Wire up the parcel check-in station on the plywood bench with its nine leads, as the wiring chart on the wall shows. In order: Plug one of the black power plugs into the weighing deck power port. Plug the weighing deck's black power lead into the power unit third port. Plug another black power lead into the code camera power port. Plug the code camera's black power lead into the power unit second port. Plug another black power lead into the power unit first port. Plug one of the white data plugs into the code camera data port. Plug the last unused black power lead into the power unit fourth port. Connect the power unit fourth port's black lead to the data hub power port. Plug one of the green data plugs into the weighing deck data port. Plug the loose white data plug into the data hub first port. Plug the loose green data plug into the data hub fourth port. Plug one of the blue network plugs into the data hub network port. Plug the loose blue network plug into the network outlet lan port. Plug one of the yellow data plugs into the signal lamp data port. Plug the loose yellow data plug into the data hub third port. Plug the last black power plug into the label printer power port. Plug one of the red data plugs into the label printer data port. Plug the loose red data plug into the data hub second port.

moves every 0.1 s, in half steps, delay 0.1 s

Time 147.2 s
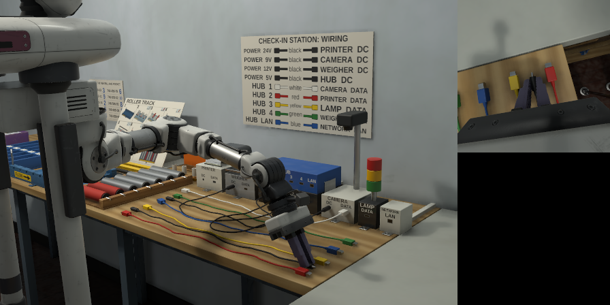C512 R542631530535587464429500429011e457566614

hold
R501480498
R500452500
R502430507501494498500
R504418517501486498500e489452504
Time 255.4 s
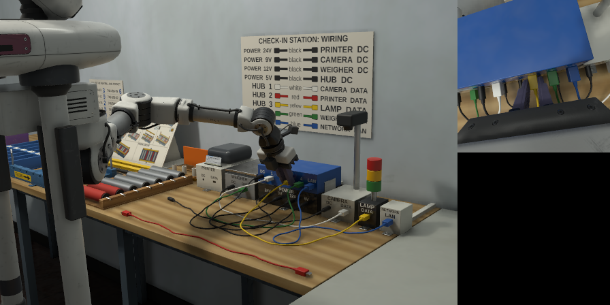C512 R543610633534587536572500431017e433549621

hold
hold
R498500499499500502510
R498500499499500502505
hold
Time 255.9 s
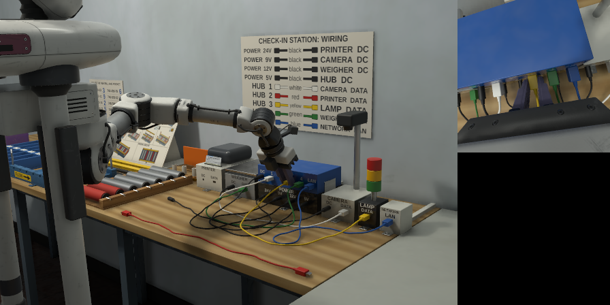C512 R543610633535587536572500431017e433549621

hold
hold
hold
R497496497
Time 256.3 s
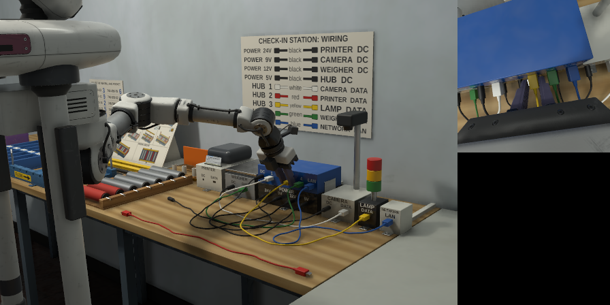C512 R543610633534587536572500431022e433549621

R489478491
R477458483500498500500e479470497
R455454485500488500500e466460497
R434462494500478500500
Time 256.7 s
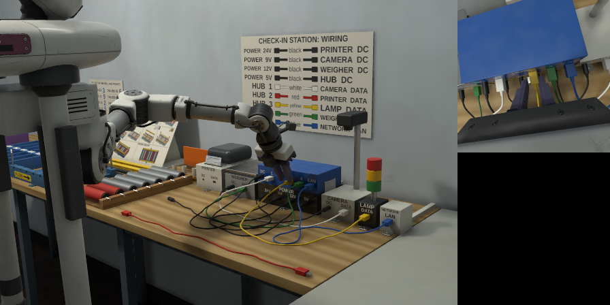C512 R540605631534587536573500431022e430546621

R421480509500470500500
R416498521500464500500e448482500
R415508525500460500500e452484498
R414510526500460500500e453484497
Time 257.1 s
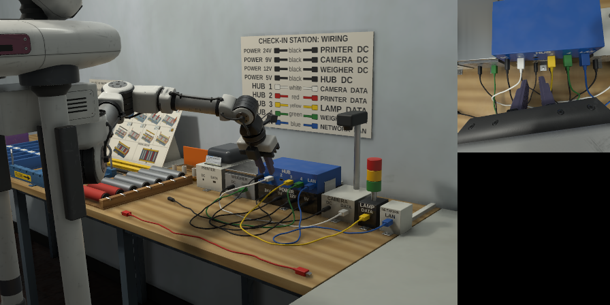C512 R525600633527587542585500447022e420540621

R416510528499462502500
R417512529499462502500
R420516529499462502500
R420518532502460501500e464496496
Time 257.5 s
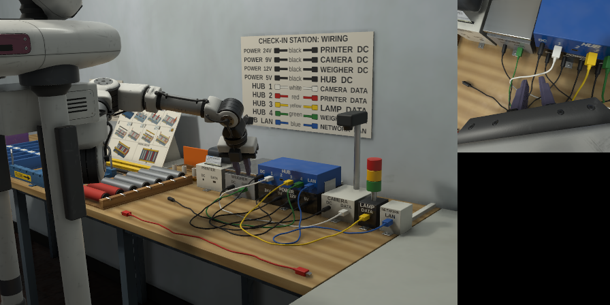C512 R507603638514587548596500473022e410538620

R422518533502460501500e466494494
R423516531500462500500e466498494
R422518533500462500500e464504496
R422520533500462500500e467504495
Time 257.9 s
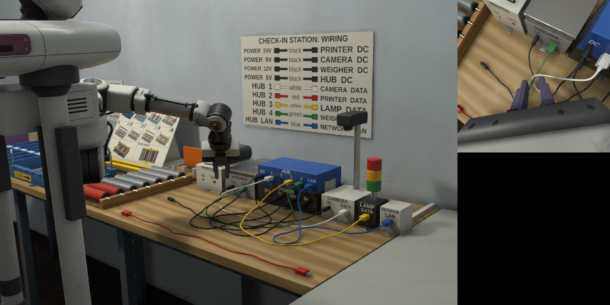C512 R491606645499587550600500502022e402538619

R425520533499460502500
R425520533499460502500
R423520534502462501500
R425520533502462501500e468506494
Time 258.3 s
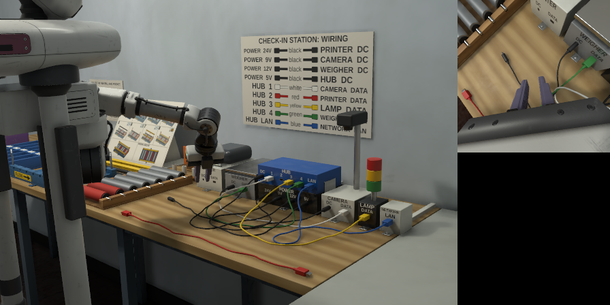C512 R477610651487587548596500527022e395540619

R422526536500462500500e471506494
R424532540500466500500e470514495
R434538541500476500500e471522497
R446542541500484500500e480524499
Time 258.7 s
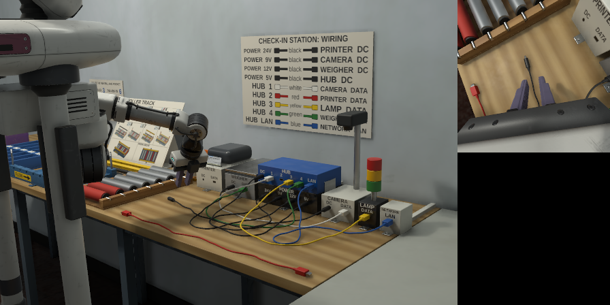C512 R458616660473587542584500554022e388542617

R463540537
R474534528
R486520517
hold
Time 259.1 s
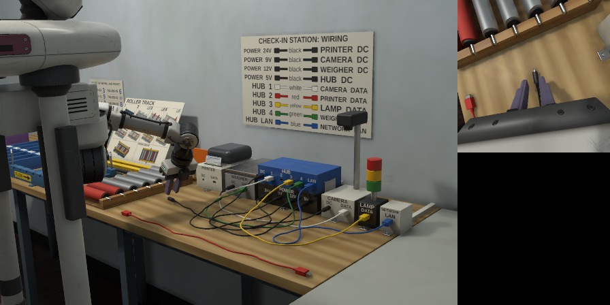C512 R450624667470587539580500560022e384547617

R499502502
R500500500
R500500500500498500500
hold
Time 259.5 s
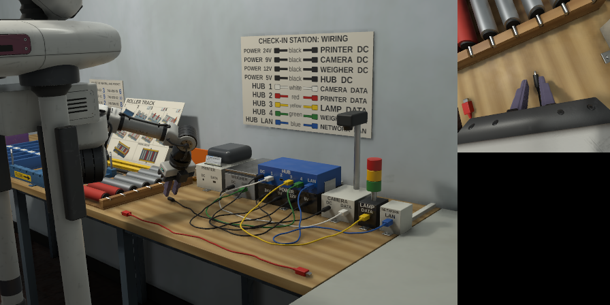C512 R449625669470587540580500560022e384548617

hold
hold
R500504503500502500500
R503506505500504500500
R503508505
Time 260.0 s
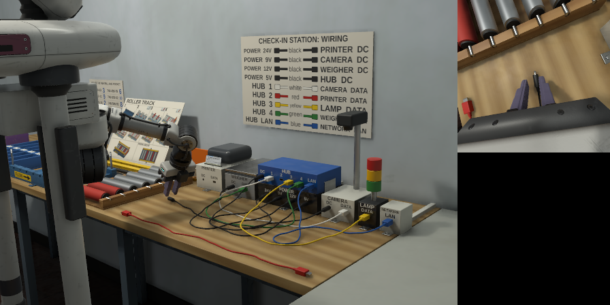C512 R449626669470587539580500561022e384548617

R502508504500502500500
R500510503
R500512503
R500512500
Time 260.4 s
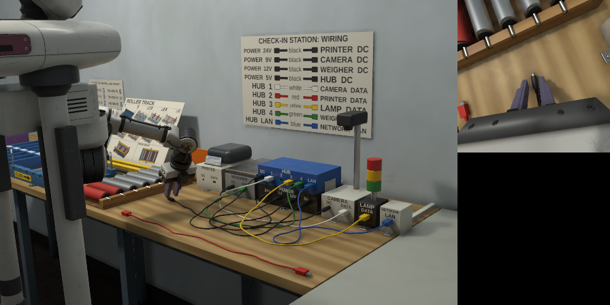C512 R449627670470587540581500559022e384549618

R500512500
R500512500
R500512500
R500512500
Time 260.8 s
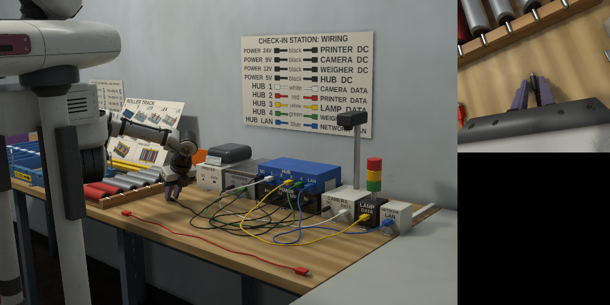C512 R449630670470587540581500559022e385551618

R500512500e506502502
R500500500
hold
hold
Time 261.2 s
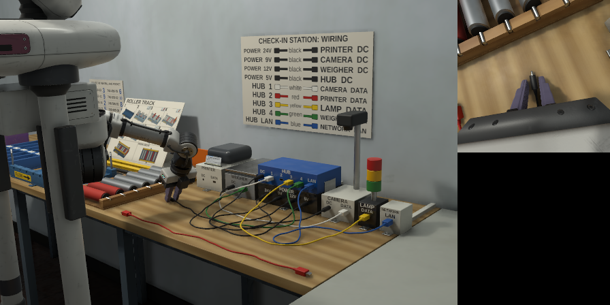C512 R449631670470587540581500559022e385551618

hold
hold
hold
R500500500500500500478
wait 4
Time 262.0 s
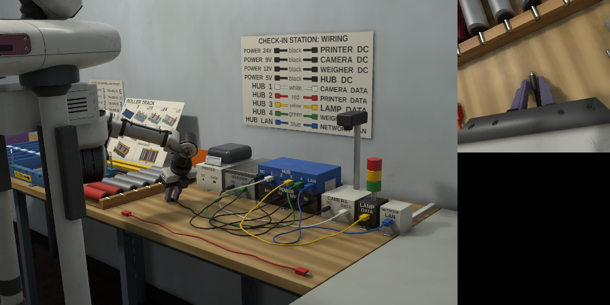C512 R449631670470587540581500559016e385551618

hold
R500494500500502500500
R503470497502504501500
R507448498502508501500
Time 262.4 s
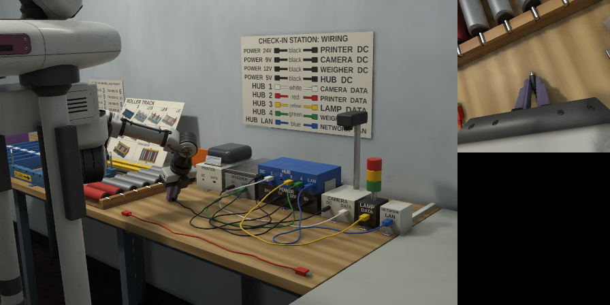C512 R449630670471587540581500558011e385551618

R510450503500520500500
R512464513500532500500
R511480518500538500500
R512488520500538500500
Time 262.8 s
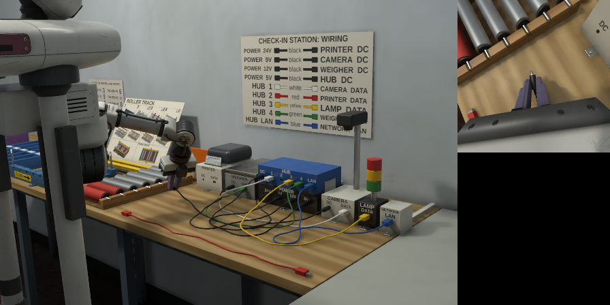C512 R451621671478586545590500544011e382546616

R512494520500538500500
R509498521500538500500e478496489
R509502521500538500500e479498490
R509502521500538500500e481504492
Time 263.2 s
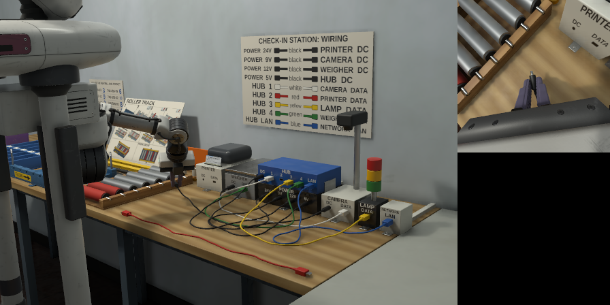C512 R453620676491586550599501517011e378546614

R510504519498538499500e482508493
R510504519498538499500e481508492
R510502519500538500500
R510504519500538500500
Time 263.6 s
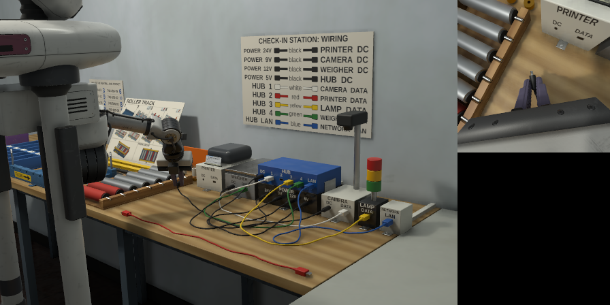C512 R456620680505587550599500489011e374547612

R510504519500538500500
R512504520500538500500
R513504522500538500500e491512498
R513504525500538500500e500514503
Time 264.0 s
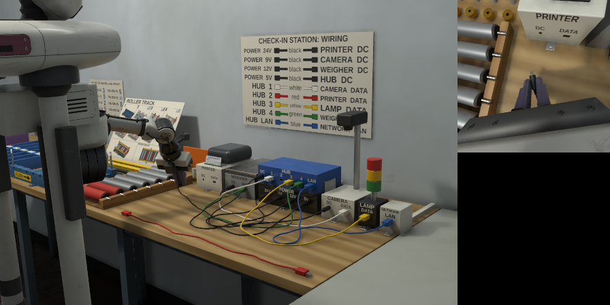C512 R458621684518587546593501462011e371550612

R516506527500538500500e503522505
R522506529500538500500e512526510
R530508539500534500500
R535510543500528500500
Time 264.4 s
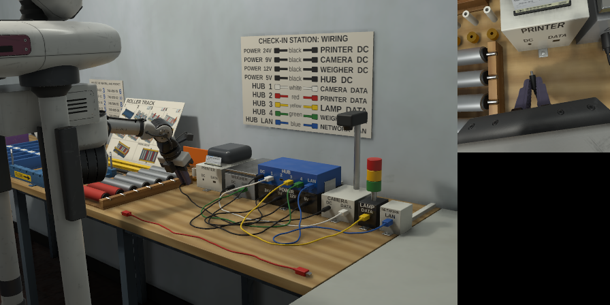C512 R462622690530587539579500438011e372554613

R534508540500516500500
R528506532
R517504517
R506502508
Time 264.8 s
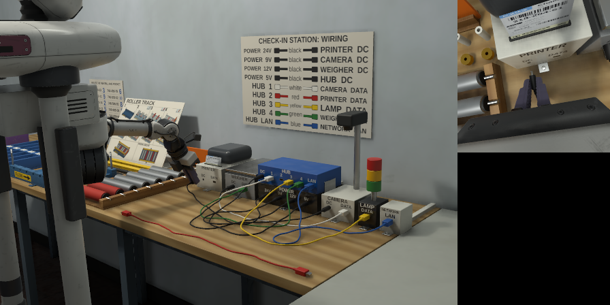C512 R469624697534587536572500431011e380560617

hold
hold
R500500500500502500500
hold
hold
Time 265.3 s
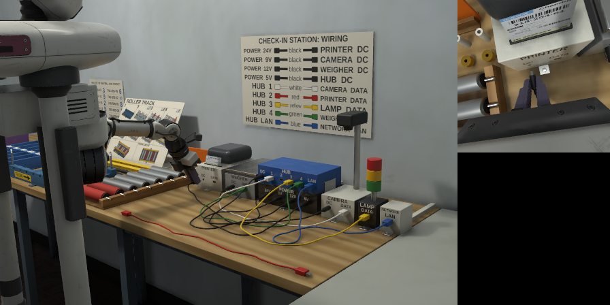C512 R469624698534587536572500431011e381560618

hold
R503498503
R505498507
R506498508
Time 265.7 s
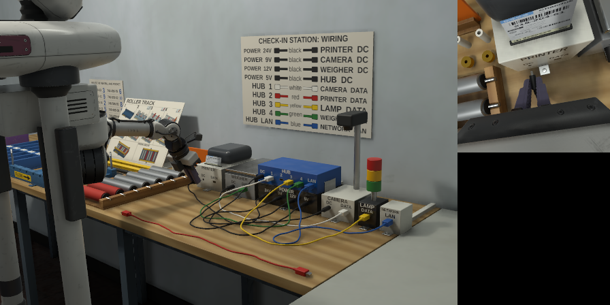C512 R469624698535587536572500430011e381561618

R506498508e510492503
R508498509
R508500509
R508502509
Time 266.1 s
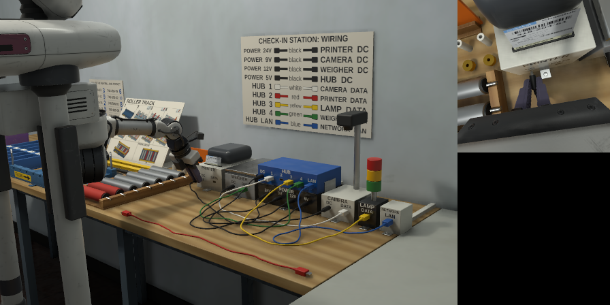C512 R471623700535587536572500430011e383560619

R508498509503500500500
R509498511
R511498512
R514498515
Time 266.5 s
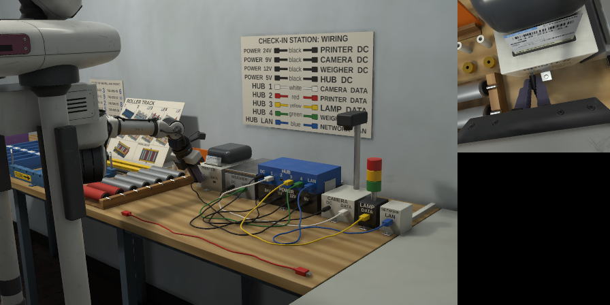C512 R472624701534587536572501430011e385560619

R514500517
R514500517
R500500500501500498500
hold
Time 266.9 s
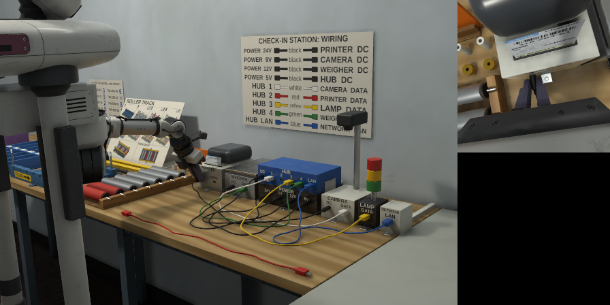C512 R473624702533588535572500430011e387561620

hold
R502500501
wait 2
R500498500503500497500
R498498499
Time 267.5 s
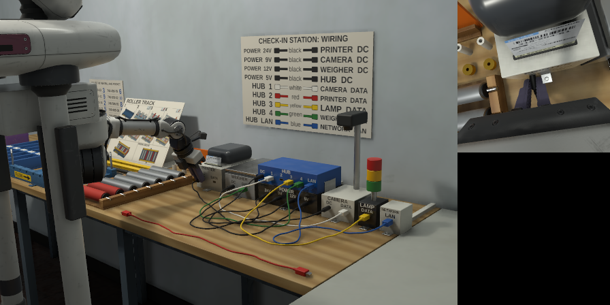C512 R473624702534587535572500430011e387561620

hold
hold
R498498499499500502515
hold
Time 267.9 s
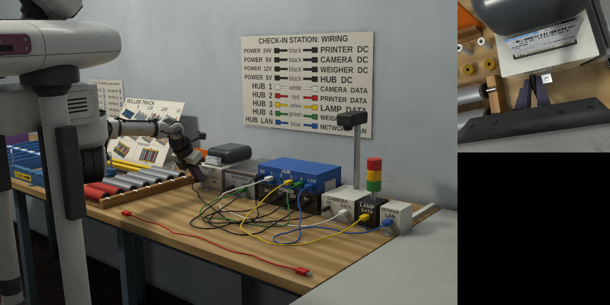C512 R473624702535586536572500430011e386561620

hold
hold
hold
hold
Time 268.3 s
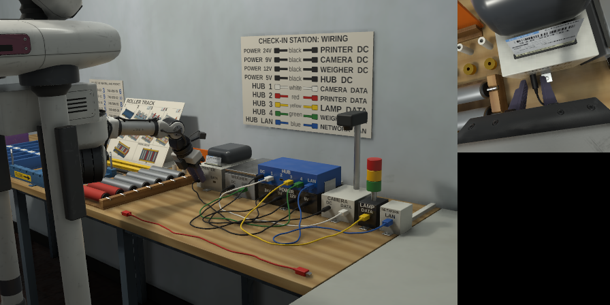C512 R472623702534587536572500430026e386561620

R495490493
R485468484
R472454471500494500500
R464454456500484500500e453450475
R462468446500474500500e451446471
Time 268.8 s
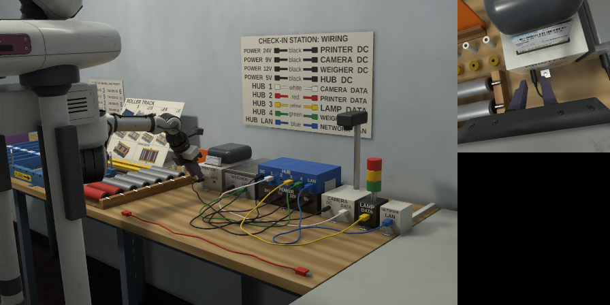C512 R469618699534587537573500432026e381558618

R463486445500466500500e460454473
R465498446500464500500e468460475
R465502446500462500500e473464477
R463502445498462499500e477466478
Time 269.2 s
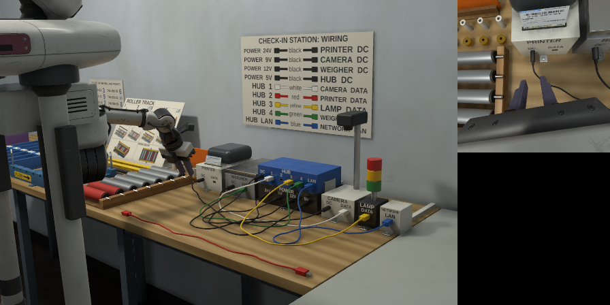C512 R462614687525586544586501450026e372547612

R464502443498462499500
R464502443499462502500
R464500443499462502500
R466502444500462500500e490476487
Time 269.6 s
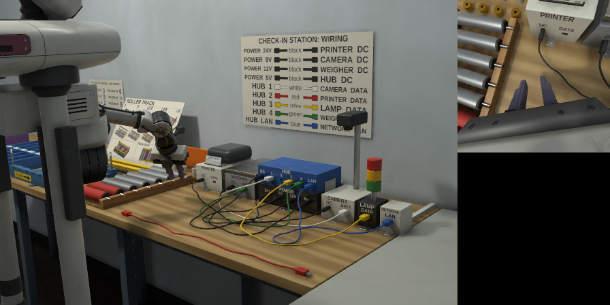C512 R454614675512587549597500475026e368541607

R465502446500462500500e489484488
R464502443500462500500e481514492
R464502443500462500500e480522493
R464502443500462500500e490506494
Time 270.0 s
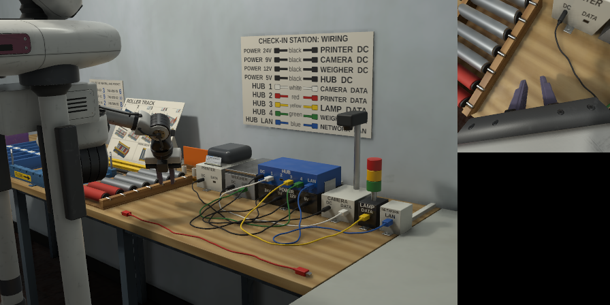C512 R447614665500586550600500500026e364540605

R466502444500462500500e497492495
R464502443499462502500e497490495
R464502443499462502500e497490495
R464502443500462500500e497492495
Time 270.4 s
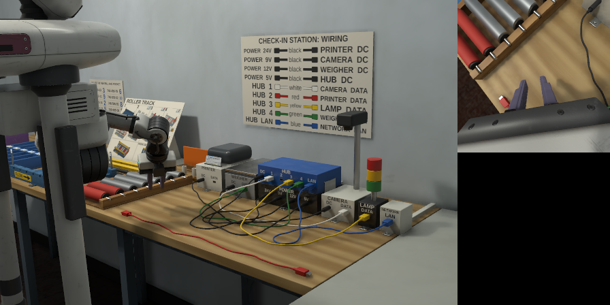C512 R439615651485586548595500530026e362540603

R464502443500462500500e497494495
R463504445500462500500e494496495
R462506446500462500500e492500493
R456518457497464500500e487506491
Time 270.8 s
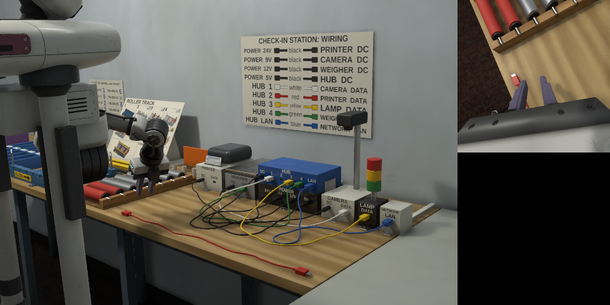C512 R431615639472586542583500555026e361538602

R449534477497470500500
R452542501500480500500
R463538516
R477526515
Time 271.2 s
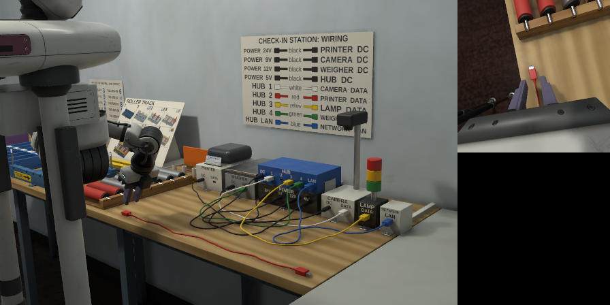C512 R421621634464587535569500572026e357541600

R491514508
R497504503
hold
hold
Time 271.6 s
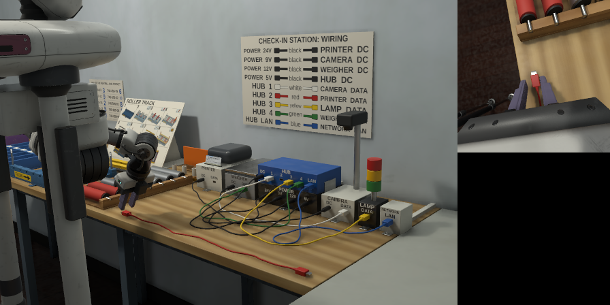C512 R418625636464586535569500572026e355543599

R499502502
R499508502
R499512502500498500500
R500512503
R500512503
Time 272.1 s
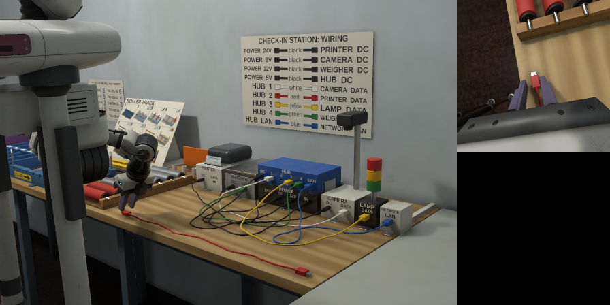C512 R418626637463587534569500573026e355544599

R502512501500498500500
R500512500
R500510500
R500510500e505502504
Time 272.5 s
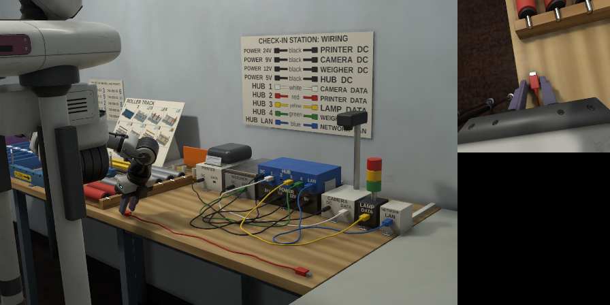C512 R418629637463586534568500574026e356546600

R500512500e505500504
R500512500
R500512500
R500500500
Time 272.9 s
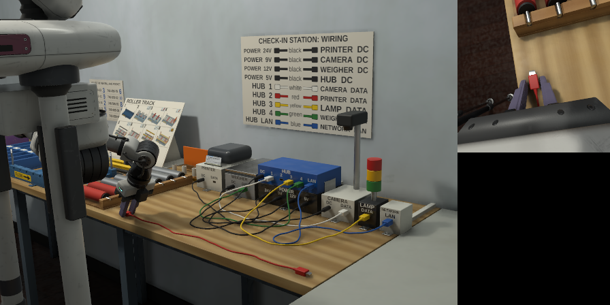C512 R418631637463586534568500574026e357547601

hold
hold
hold
hold
